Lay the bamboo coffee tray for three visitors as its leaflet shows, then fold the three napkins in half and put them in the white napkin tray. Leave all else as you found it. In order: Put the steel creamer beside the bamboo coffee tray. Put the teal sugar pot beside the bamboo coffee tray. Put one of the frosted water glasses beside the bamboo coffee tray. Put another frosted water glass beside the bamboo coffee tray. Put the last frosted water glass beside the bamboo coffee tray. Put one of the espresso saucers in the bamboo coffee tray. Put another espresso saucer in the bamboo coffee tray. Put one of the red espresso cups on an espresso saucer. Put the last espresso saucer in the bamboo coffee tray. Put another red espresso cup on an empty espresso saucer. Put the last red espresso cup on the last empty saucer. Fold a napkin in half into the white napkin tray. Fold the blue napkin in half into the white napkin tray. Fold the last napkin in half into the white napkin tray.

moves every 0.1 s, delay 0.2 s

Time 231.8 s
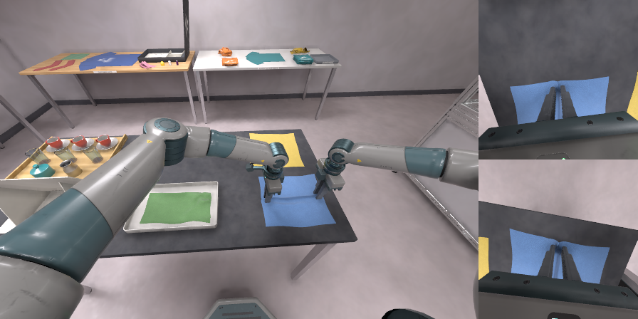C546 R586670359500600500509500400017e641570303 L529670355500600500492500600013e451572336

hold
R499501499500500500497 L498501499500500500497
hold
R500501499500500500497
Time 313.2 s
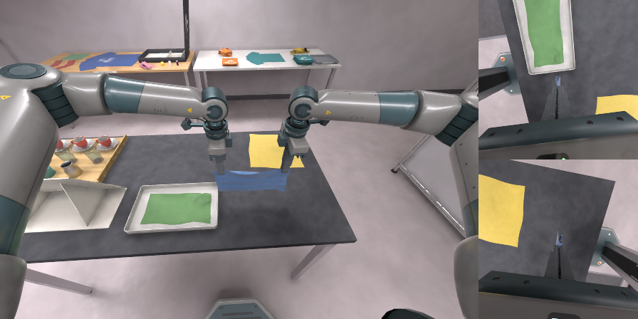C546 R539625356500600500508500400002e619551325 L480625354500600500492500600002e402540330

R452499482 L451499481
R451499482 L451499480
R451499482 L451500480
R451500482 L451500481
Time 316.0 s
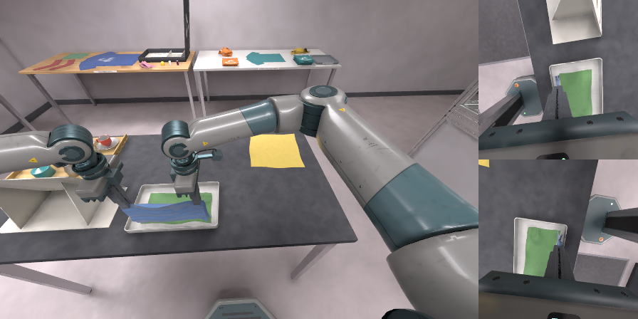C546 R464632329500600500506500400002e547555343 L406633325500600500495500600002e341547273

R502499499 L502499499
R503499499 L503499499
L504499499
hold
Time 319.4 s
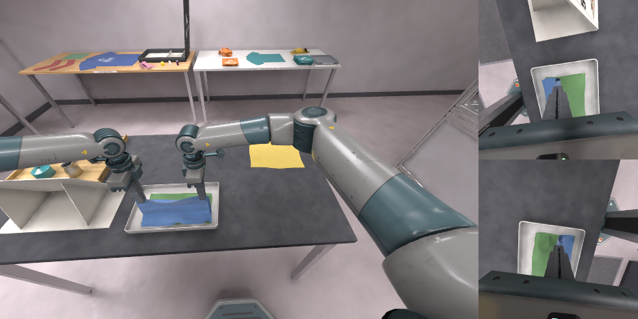C546 R463650344501599489506489401002e547568342 L406651341501599489495511599002e350553290

R500513513497500500500 L500513513496500500500
R500514513497500500500 L500513513496500500500
R500514513497500500500 L500513513496500500500
R500513513496500500500 L501513513497500500500
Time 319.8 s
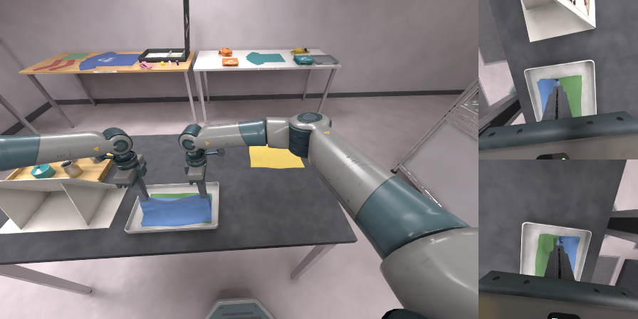C546 R463655349501599485506485401002e545571341 L405655345501599484495516599002e353556295

R500513514496500500500 L500513513497500500500
R500513513 L501513513497500500500
R500514513497500500500 L500513513497500500500
R501513512497500500500 L500513512497500500500
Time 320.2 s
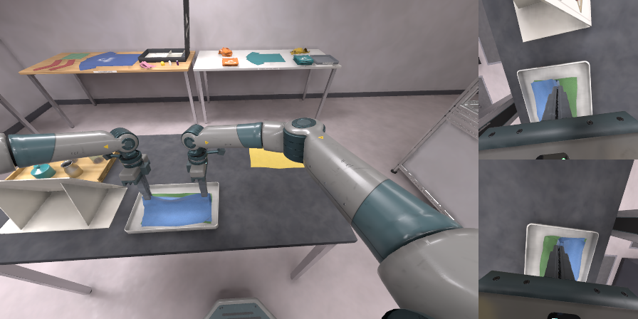C546 R463659353501598480506480402002e542575340 L405660350501598480495520598002e357558300

R501513512497500500500 L500512512497500500500
R501511510497500500500 L501511510
R501510508 L501510509498500500500
R501507507 L501507507
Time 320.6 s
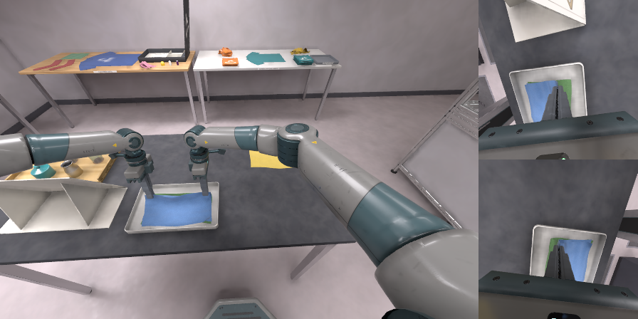C546 R463664357501597477506477403002e538578339 L405664354502597477495523597002e361561304

R501505505499500500500 L501505505499500500500
L500503502499500500500
hold
hold
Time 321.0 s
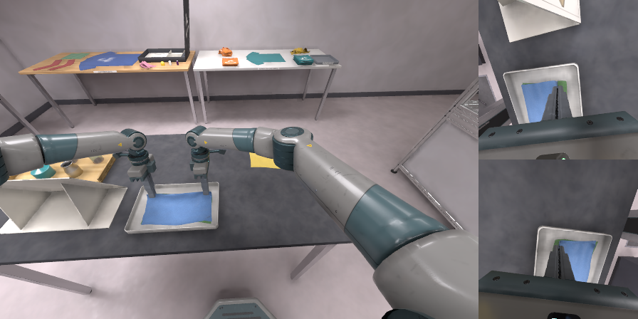C546 R463667360501597475506475403002e535580338 L405667356502597475495525597002e364564306

R501500499
hold
hold
hold
hold
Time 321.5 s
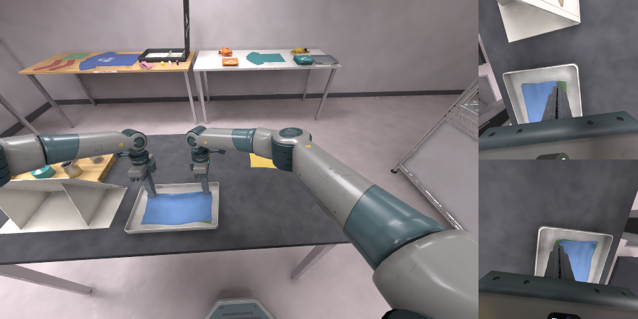C546 R463667360501597475506474403002e535581337 L405667356502597475495526597002e365564307

hold
L500498500
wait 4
R501498499500500500524 L501499498500500500524
hold
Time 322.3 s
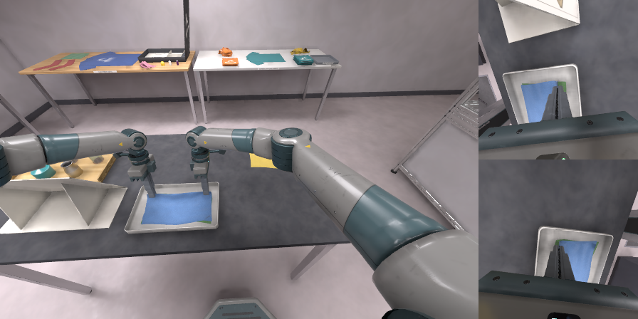C546 R462667360501597475506475403002e534581337 L404667357502597475495526597002e365564307

hold
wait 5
R501496500 L501495500
R501491501 L501491501
R501485502 L501484503
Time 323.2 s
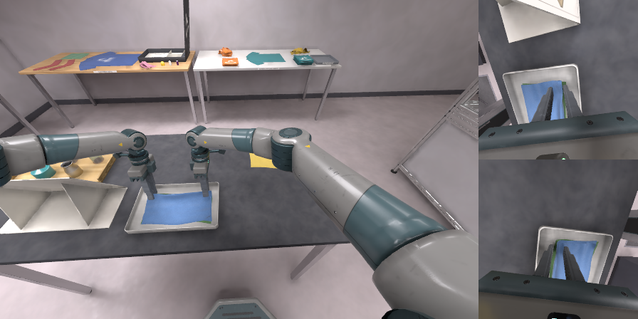C546 R462667360502597474506474404026e534580337 L404667356502597474495526597026e365564307

R502480503 L501479504
R503475504 L503475505
R505471505 L504471505e503485504
R506470504 L506470505
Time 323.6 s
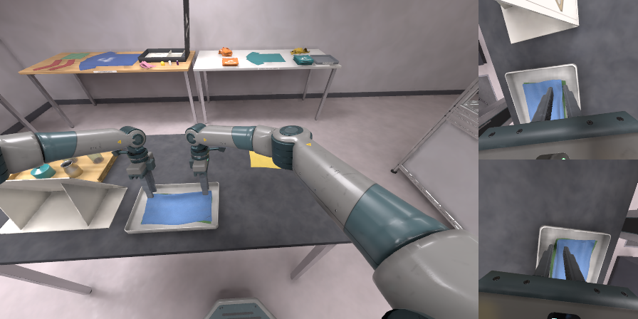C546 R462664361501597474506474404026e535579338 L404664357502597474495526597026e365563307

R506470504 L507470504
R506473503 L506473503
R505478502 L505477502
R504485501 L504484501
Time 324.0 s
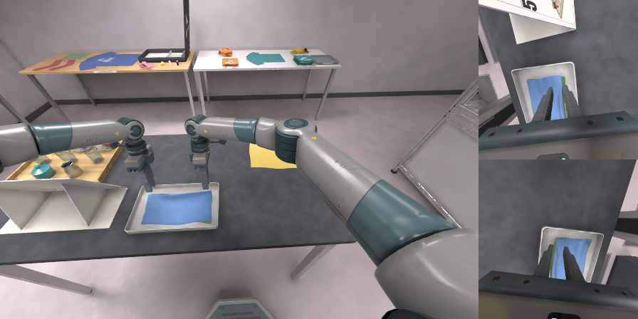C546 R464656363501597475506475403026e537574339 L406656359502597475495525597026e365558307

hold
hold
R502498499
hold
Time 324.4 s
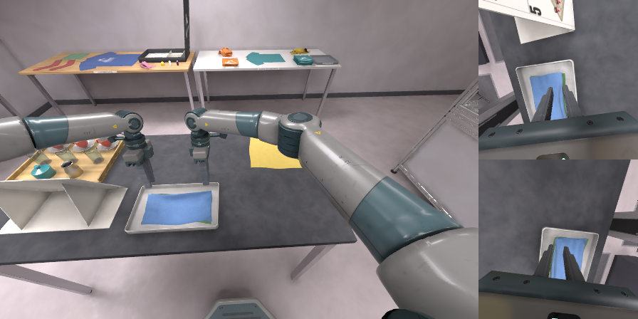C546 R465650364501597475506475403026e538571340 L407650360502597475495526597026e365556308

hold
R508499501501501500526 L507499501501500501526
R515499503502501500500 L515499504502500501500
R526499506504501500500 L526499507504501500500
R535499508505501500500 L535498510505502500500
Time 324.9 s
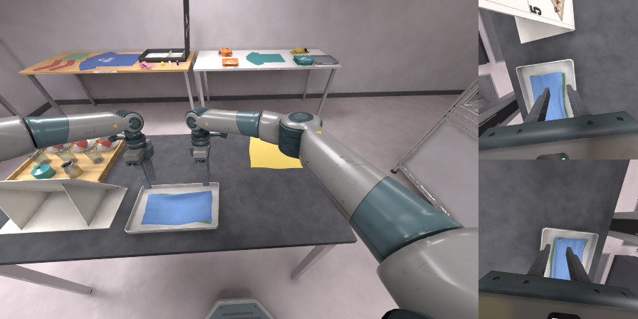C546 R466650364502597475505475403052e538571340 L407650360502597475495525597052e365556308

R546499511507502501500 L545499513507502500500
R553499513508503501500 L553498515508502500500
R560498515509503501500 L559499517509502500500
R563498515509503500500 L563498518510503500500
